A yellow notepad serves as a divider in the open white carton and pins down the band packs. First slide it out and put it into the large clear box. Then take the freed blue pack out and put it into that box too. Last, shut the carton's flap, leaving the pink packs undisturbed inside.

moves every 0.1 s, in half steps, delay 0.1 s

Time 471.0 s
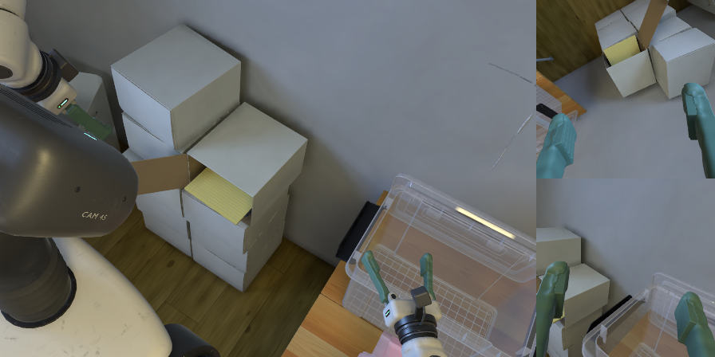C554 R576700359493507599599512506100e535692265 L438646388516590540427483566100e372579364

hold
L502500499
L506500499498502497500
L514500496494506494500
L523498496489510490500
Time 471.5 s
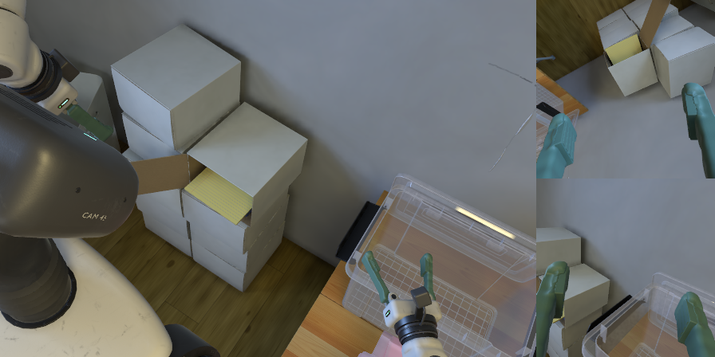C554 R576700359493507599599512506100e535692265 L439646388518590539427485567100e372580364

L531496493486512485500
L540494492484514481500
L547490493483518475500
L555484490480520470500
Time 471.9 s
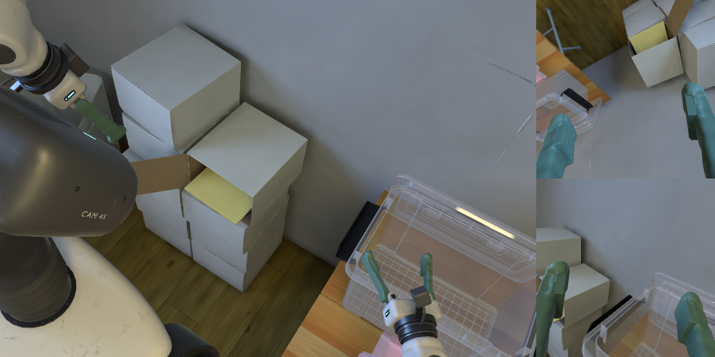C554 R576700359493507599599512507100e535692265 L447645386532591527434502575100e371585369

L559476493479522466500
L562468498478522460500
L560458503477522453500
L558450512478520448500e494592544
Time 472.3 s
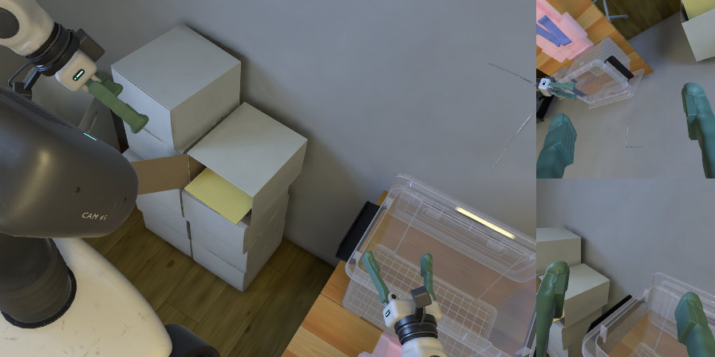C554 R576700359493507599599512506100e535692265 L460639385560580504452532582100e368598378

L554442524480518444500e500590535
L546438538483512440500
L536438553482506436500
L525442569482500436500
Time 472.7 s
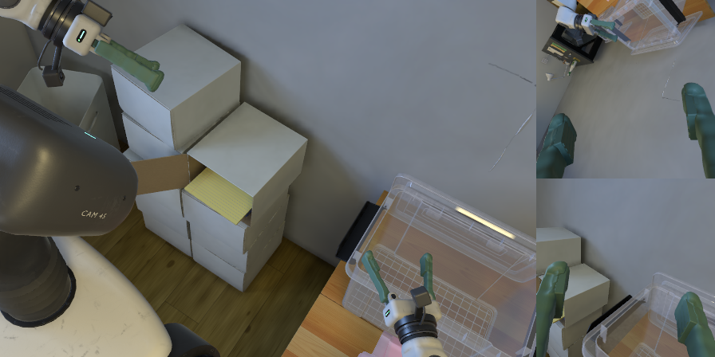C554 R576700359493507599599512506100e535691265 L471626392587546485483559579100e368619387

L514452585482492436500
L501466599481484437500
L490486611480478440500
L481510619479472445500
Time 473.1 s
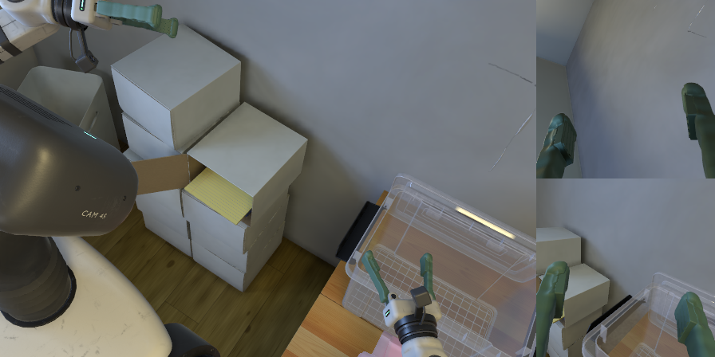C554 R576700359493507599599512506100e535691265 L472617412599498489510571569100e373644389

L474534620478466452500
L471562618475462459500
L471588611472460465500
L475608599470460474500
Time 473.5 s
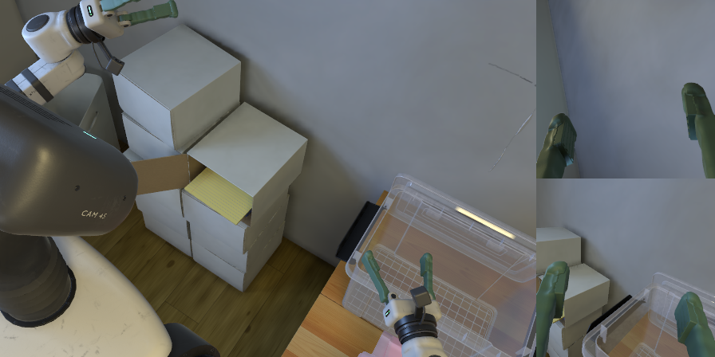C554 R576700359493507599599512506100e535691265 L466627438591463517520578560100e383668384

L480626584467460480500
L487638564466464486500
L495642545465468493500
L500642528466472497500
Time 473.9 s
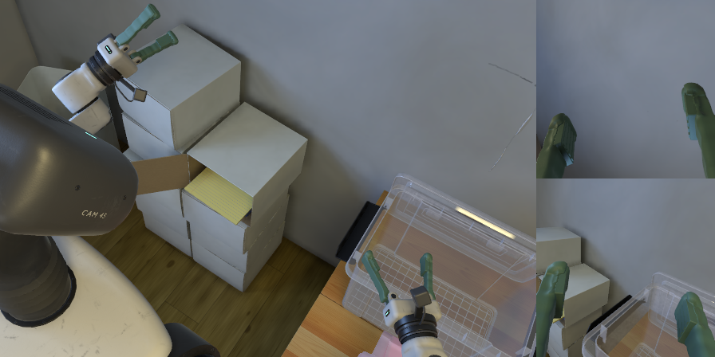C554 R576700359493507599599512506100e535691265 L463656456576460551517588544100e395685373

L505636513468478498500
L510628501471482501500
L514614492473486505500
L515598486477488504500
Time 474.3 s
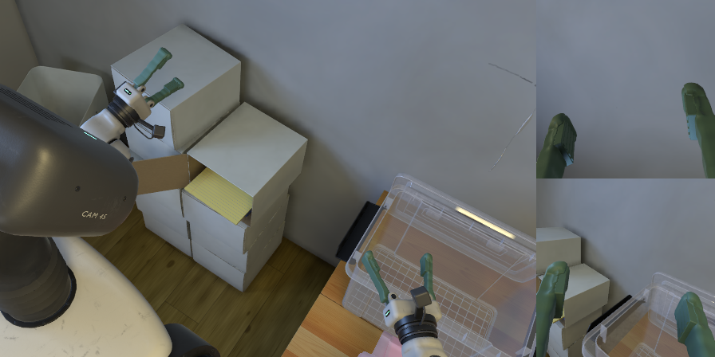C554 R576700359493507599599512506100e535691265 L464686458565473571512596525100e406693363

L514580485480492502500
L512560486485496502500
L510540489489496502500
L505522492494498501500
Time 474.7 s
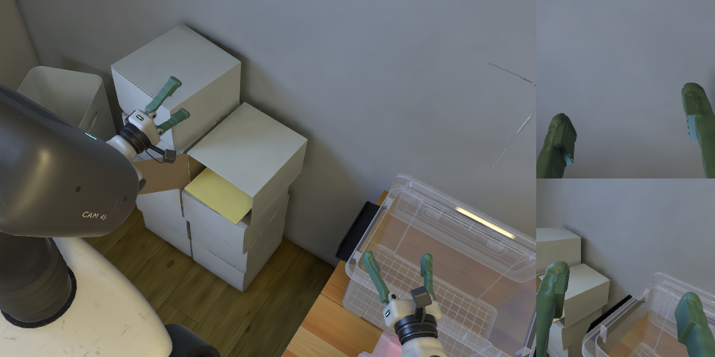C554 R576700359493507599599512506100e535691265 L467702454562484577509599513100e412697356

hold
hold
hold
hold
hold
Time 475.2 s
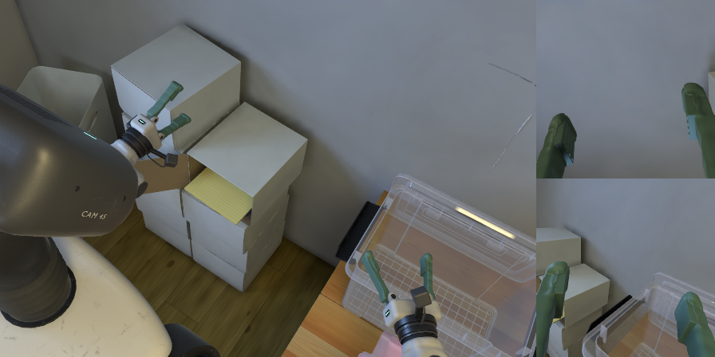C554 R576700359493507599599512507100e535691265 L468704454561486578509599511100e413697355

L500500500
L500504500
Re502508496 L500506500e500508500
R500498500 L500508500e497514499
L500510500e497514499
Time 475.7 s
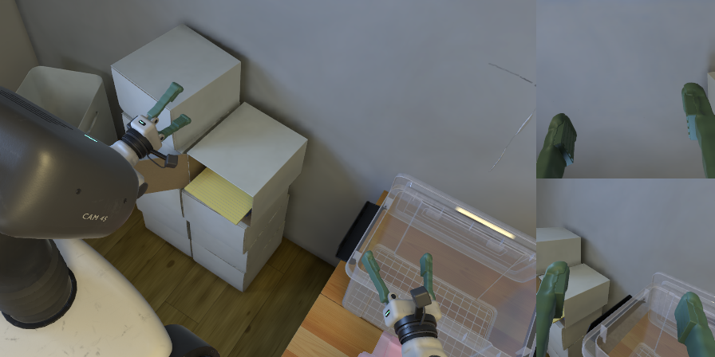C554 R576700359493507599599512506100e535692265 L468705454561486578509599511100e413698355

L500512500e500512500
Re504512495 L500516500e500514500
Re506514494 L500518500e500518500
Re506516494 L500518500e500520500
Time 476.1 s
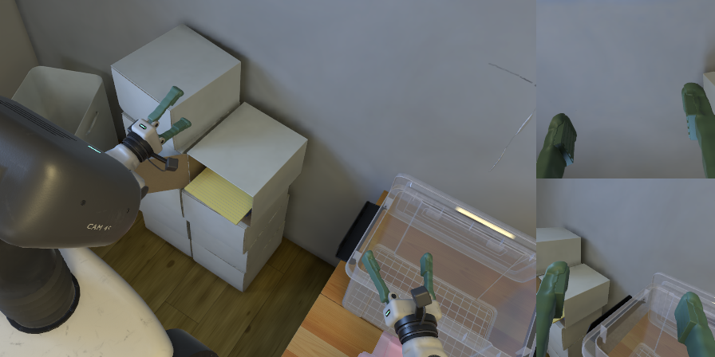C554 R576700359493507599599512507100e536695264 L468708454561486578509599511100e413701355

Re506518494 L500520500e500522500
Re508518493 L500524500e500524500
Re509520492 L500526500e500526500
Re509522492 L500526500e500528500
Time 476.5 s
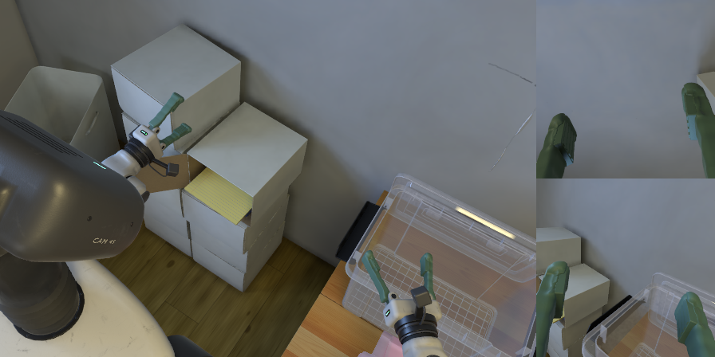C554 R576700359493507599599512506100e538698262 L468713454561486578509599511100e413706355

Re511522491 L500528500e500530500
Re512524493 L500532500e500532500
R500498500e514524492 L500534500e500534500
Re514524492 L500534500e499536498
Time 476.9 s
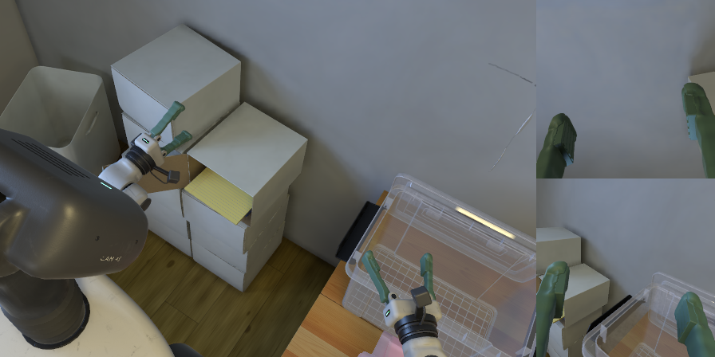C554 R576700359493507599599512506100e540703261 L468720454561486578509599511100e413712355

Re516524492 L500536500e499536498
Re516524492 L500538500e499538498
Re519524493 L500538500e499540498
Re519524493 L500538500e499540498
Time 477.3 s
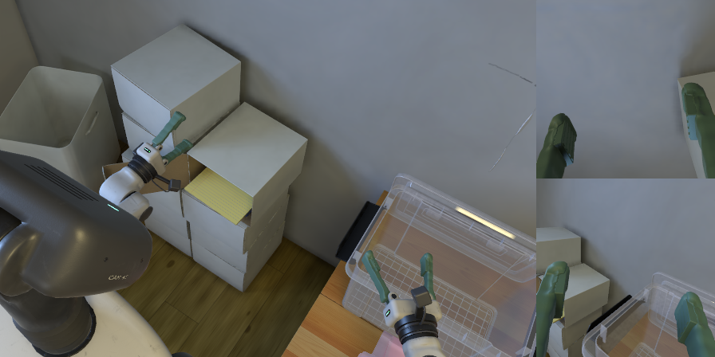C554 R576700359493507599599512506100e544709259 L468728454561486578509599511100e413721355

Re519522493 L498540501e500540500
Re519522493 L498542501e500540500
Re520522495 L500544500e500540500
Re520520495 L500544500e502540499
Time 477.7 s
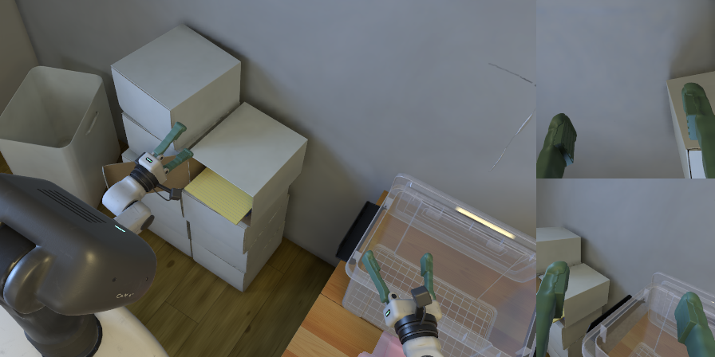C554 R576700359493507599599512506100e548714257 L468738454561486578509599511100e413730355

Re520518495 L500544500e502540499
Re520518495 L500546500e502540499
Re521518497 L500546500e502540499
Re521516497 L500540500e500540500
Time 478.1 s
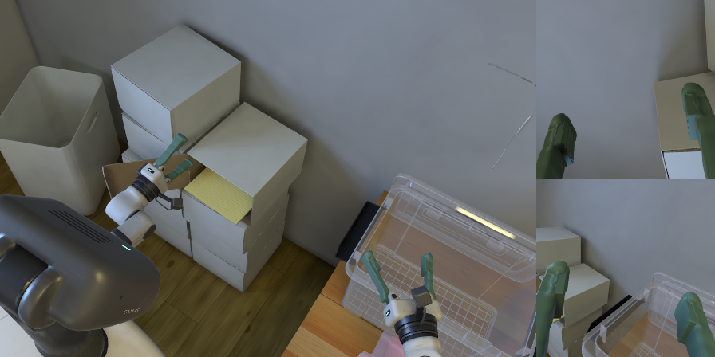C554 R576700359493507599599512506100e553718256 L468748454561486578509599511100e414739356

Re520516498 L500540500e499540498
Re520516498 L500540500e499540498
Re520514498 L500538500e499540498
Re518514499 L500540500e499540498
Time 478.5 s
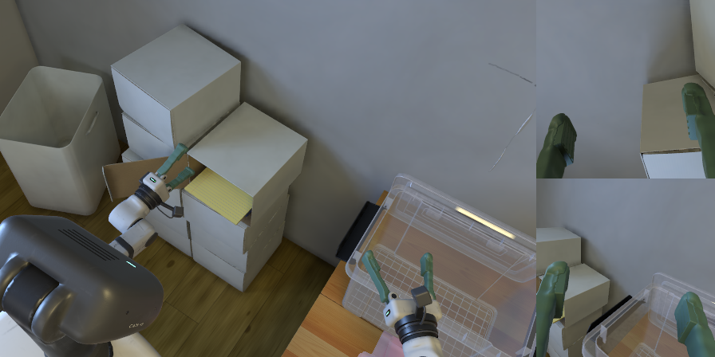C554 R576700359493507599599512506100e558722256 L468757454561486578509599511100e414748356

Re519514500 L500542500e499540498
Re519514500 L500540500e499542498
Re519514500 L500542500e499542498
Re517514501 L500542500e499542498
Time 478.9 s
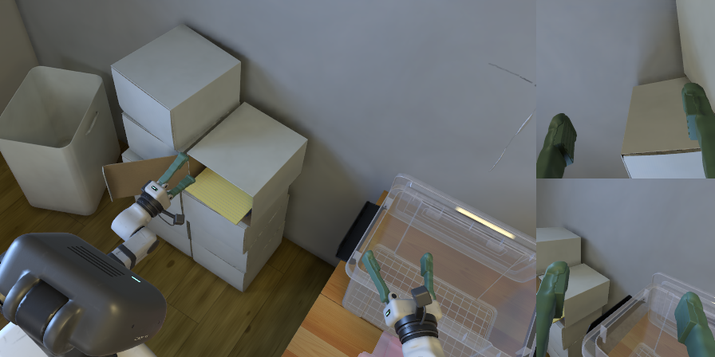C554 R576700359493507599599512506100e562725256 L468766454561486578509599511100e414757356

Re515512502 L500540500e499542498
Re515512502 L500540500e499540498
Re514512503 L499540498e499540498
Re514514503 L500540500e500540500
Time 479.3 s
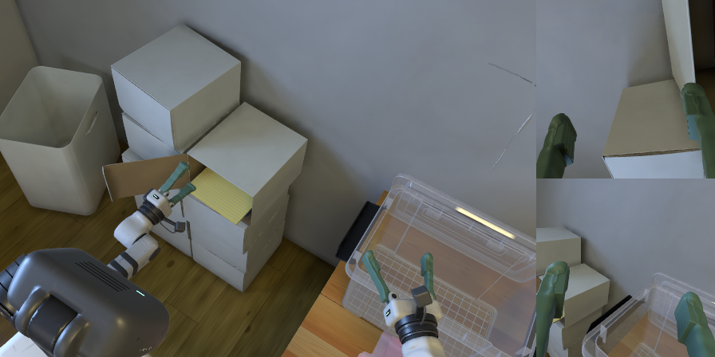C554 R576700359493507599599512506100e566728256 L468776454561486578509599511100e414767356

Re512514504 L500540500e500540500
Re512514504 L500538500e499540498
Re510514505 L500536500e497540499
Re511514507 L500536500e497540499
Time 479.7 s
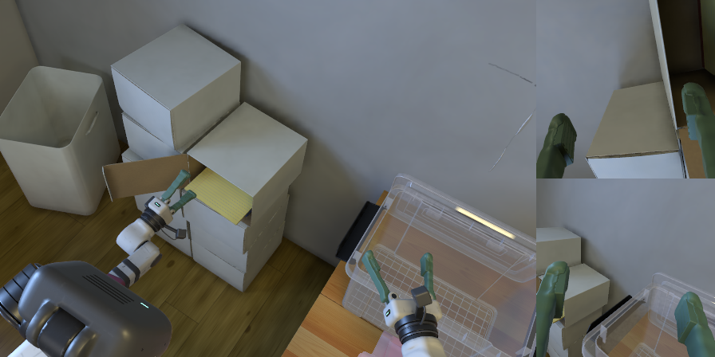C554 R576700359493507599599512506100e569730257 L468784454561486578509599511100e414776355

Re510514508 L498534501e497540499
R500502500e510516508 L498532501e496540498
Re507514508 L500530500e499534498
Re507512508 L500528500e499528498
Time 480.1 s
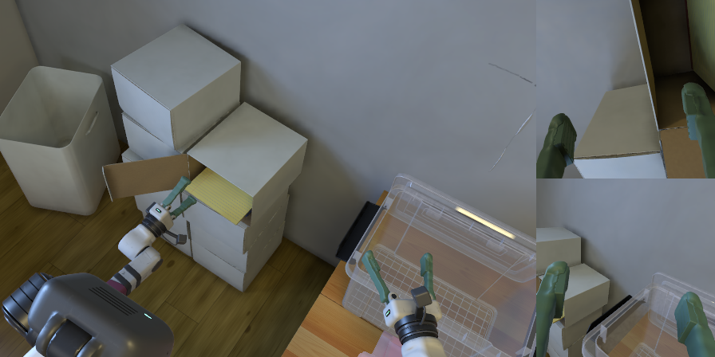C554 R576700359493507599599512506100e571734259 L468792454561486578509599511100e413785355

Re505510509 L499526498e500526500
Re504510507 L500526500e499524498
Re504510507 L500524500e500522500
Re504508507 L500520500e500520500
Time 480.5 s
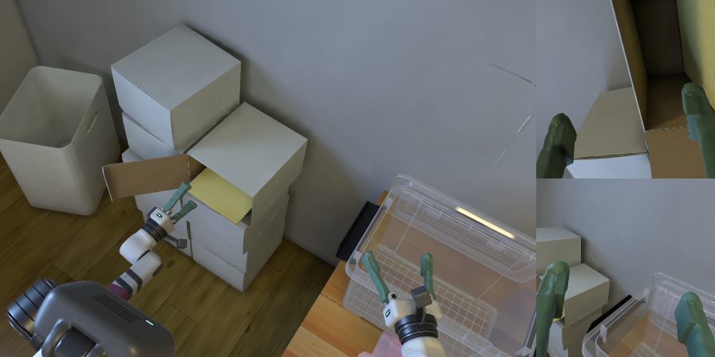C554 R576700359493507599599512506100e572736261 L468798454561486578509599511100e413791355

Re503508505 L500518500e499518498
Re503508505 L500516500e500516500
L500514500e500514500
L500512500e499512498
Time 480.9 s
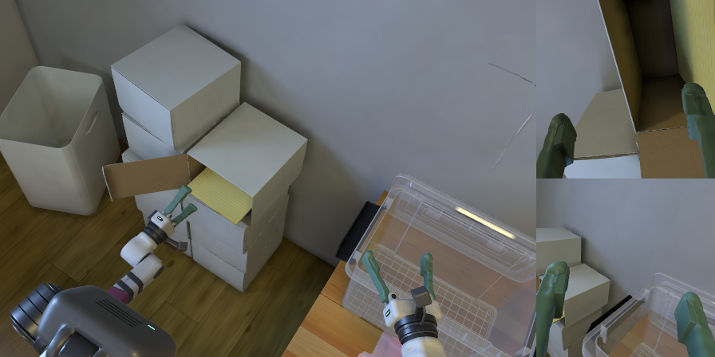C554 R576700359493507599599512506100e573738262 L468802454561486578509599511100e413795355

L500508500e499508498
L500506500e499506498
hold
L500504500
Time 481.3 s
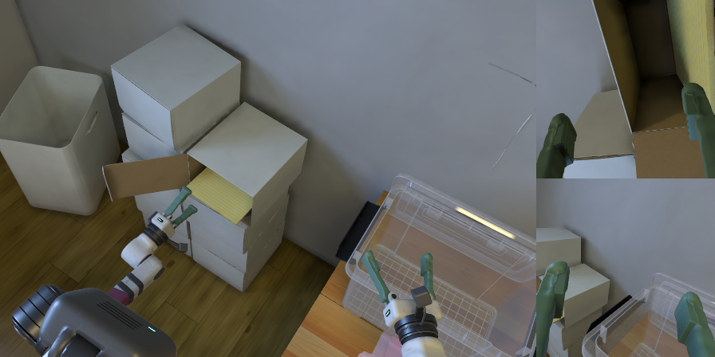C554 R576700359493507599599512506100e573739263 L468803454561486578509599511100e413797355

hold
hold
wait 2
Re501502502 L499506498e499508498
Re501506506 L499514498e499516498
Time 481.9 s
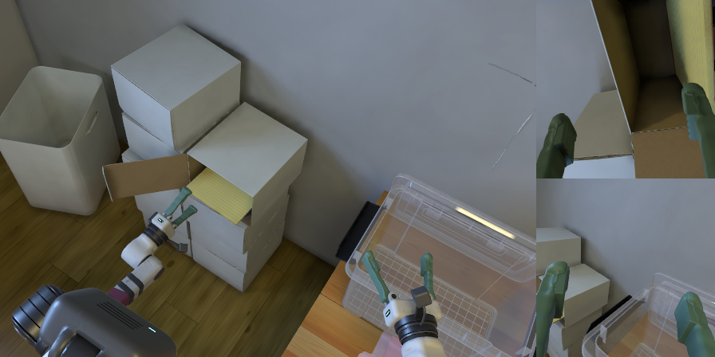C554 R576700359493507599599512506100e573739263 L468804454561486578509599511100e413797355

R500498500e503508510 L500522500e500524500
Re504510514 L500528500e500528500
Re505514516 L500534500e500534500
Re504516519 L500536500e500538500
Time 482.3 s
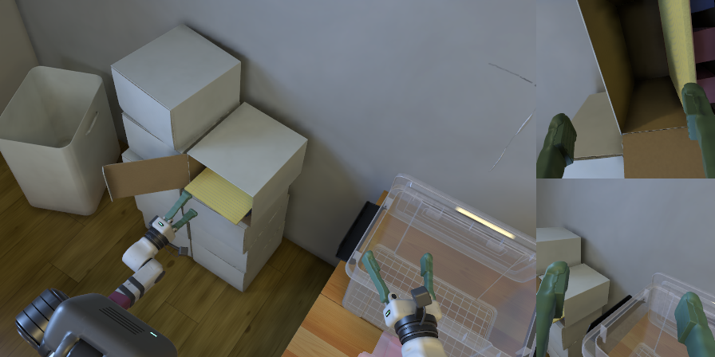C554 R576700359493507599599512506100e574741265 L468809454561486578509599511100e413802355

Re505516520 L500536500e500538500
Re502514520 L500536500e500538500
Re502514520 L500536500e500536500
Re501514518 L500532500e500532500
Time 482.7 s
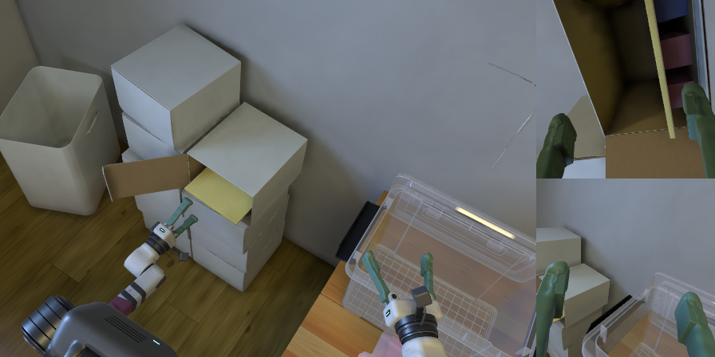C554 R576700359493507599599512506100e575744270 L468818454561486578509599511100e413810355

R500500500e501510513 L500526500e500526500
Re502508511 L500520500e500520500
R500502500 L500514500e500514500
hold
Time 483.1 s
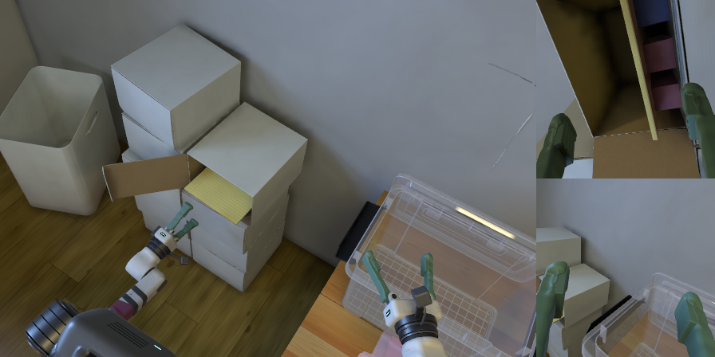C554 R576700359493507599599512506100e575746273 L468823454561486578509599511100e413816355

hold
R499500498
hold
hold
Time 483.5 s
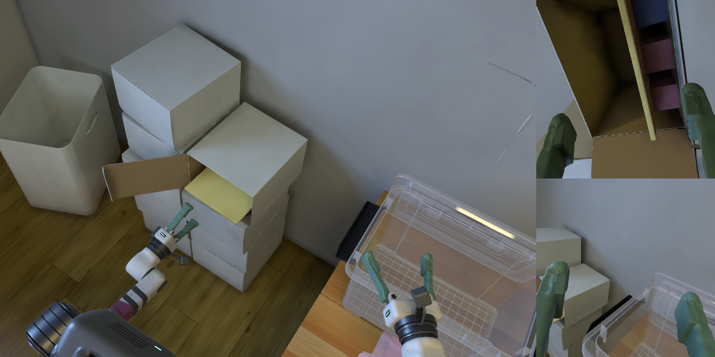C554 R576700359493507599599512506100e575747273 L468823454561486578509599511100e413817355

L515502517498500501460
L532506534497498502460
L546508549495496503460
L555510556493496504500
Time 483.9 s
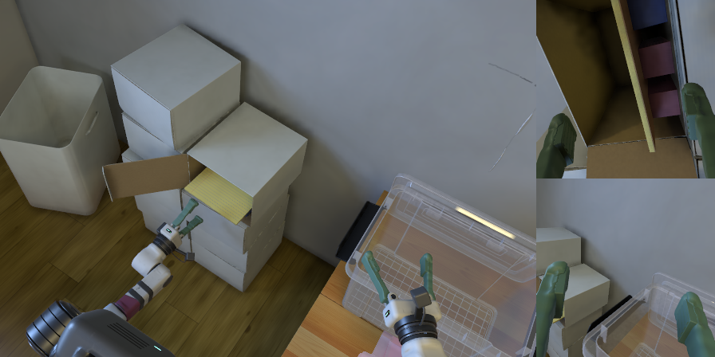C554 R576700359493507599599512506100e575747273 L472824459561487579508599510100e417816359

L549510555493498504500
L541508548496498505460
L528506539496498505460
L524504532497498502460
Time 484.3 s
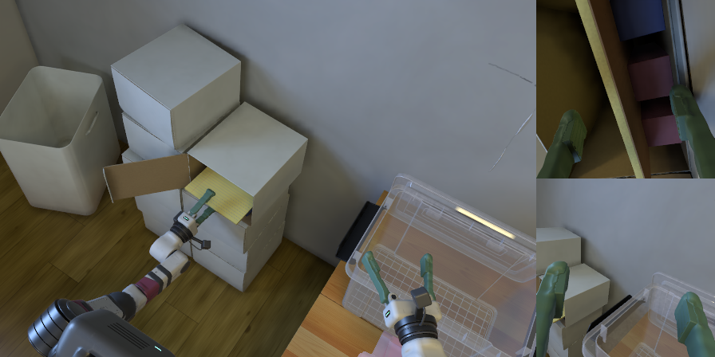C554 R576700359493507600599512506100e575747273 L483826470560492580505600506076e429810371

L513504518498498501460
L503502505500500500460
L500500500500500500460
L500500500500500500460
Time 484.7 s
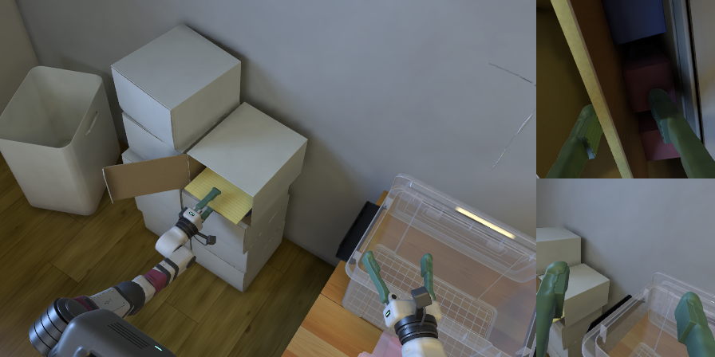C554 R576700359493507599599512506100e575747273 L485826474559493580504600506041e435805376

L499502498500500500464
hold
hold
hold
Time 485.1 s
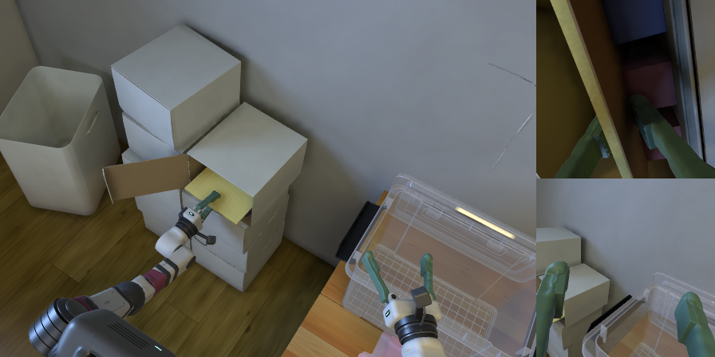C554 R576700359493507599599512506100e575747273 L485826474559493580504600506008e435805376

hold
R496500498498502492490 L485496483502500496500
R492502495494504483500 L468492463506502494500
R488500491492504475500 L451486446509504492500
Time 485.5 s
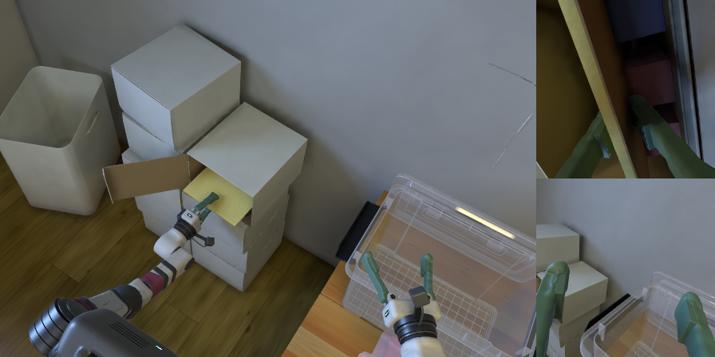C554 R576701359494509599600508505100e575746273 L483827471559492580505600506007e433807374

R484500489490504468500 L440482436513506490500
R483502487491506466500 L435480431513508490500
R486504488488506465500 L435480434513510490500
R486504488488506465500 L431480436513510490500
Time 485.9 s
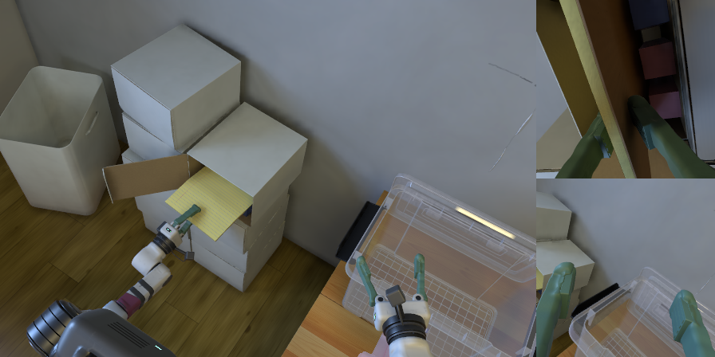C554 R573701357500515599599487502090e575743271 L471824459562485577510599512007e418815361

R484502489488506465500 L429482440511510491500
R486502488488504465500 L427480441509510492500
R486502488488504465500 L427478444509512492500
R485504486489506467500 L426476447509512492500
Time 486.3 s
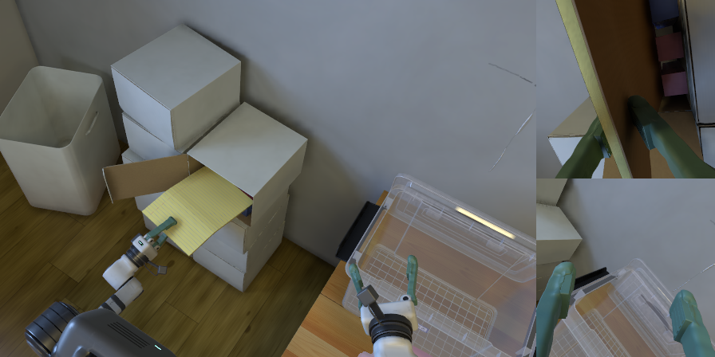C554 R569702355511524597591457501090e575739271 L453820443568477570516597516007e401817350

R485502486489506467500 L425474449508512493500
R487502487488506465500 L425472449507512491500
R487504487490506464500 L429470447507514491500
R485504486491504466500 L451456445505520490500
